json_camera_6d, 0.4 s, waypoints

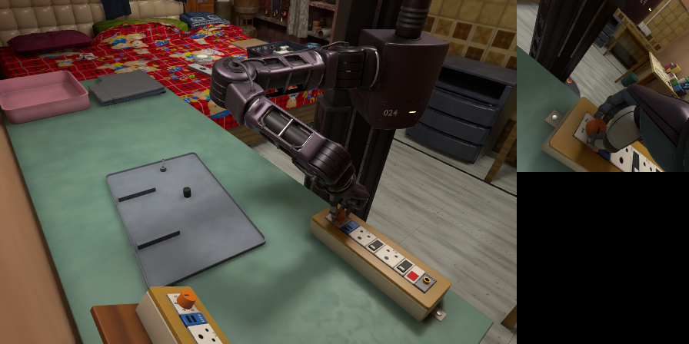R 188 90 742, -4 82 57, 80 -32 51, 20, tips 13 20 105, 20 53 105, 5 53 105, -9 36 47, -18 35 43. Base. Camera 568, 4 -81 -58
{"arm": {"position": [0.188, 0.090, 0.742], "rotation": [-0.604, -0.478, 0.638, 0.796, -0.319, 0.514], "gripper": 0.020, "thumb": [0.013, 0.020, 0.105], "index": [0.020, 0.053, 0.105], "middle": [0.005, 0.053, 0.105], "ring": [-0.009, 0.036, 0.047], "little": [-0.018, 0.035, 0.043]}, "base": [0.000, 0.000, 0.000]}

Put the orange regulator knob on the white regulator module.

{"arm": {"position": [0.188, 0.097, 0.747], "rotation": [-0.604, -0.478, 0.638, 0.796, -0.319, 0.514], "gripper": 0.005, "thumb": [0.015, 0.050, 0.094], "index": [0.018, 0.038, 0.100], "middle": [0.005, 0.039, 0.098], "ring": [-0.009, 0.036, 0.047], "little": [-0.018, 0.034, 0.044]}, "base": [0.000, 0.000, 0.000]}
